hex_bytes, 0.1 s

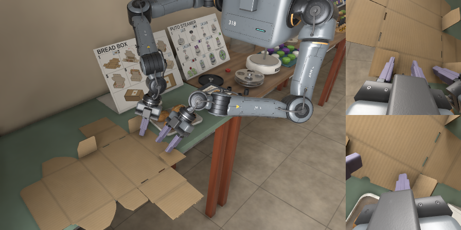R -113 702 922, -27 93 -24, -96 -23 18, 0. L -22 686 827, -58 75 -31, -65 -21 73, 47. Camera 1520, 1 56 83, 100 -1 0

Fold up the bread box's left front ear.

7FF801800800800800FFF800801800800800800803
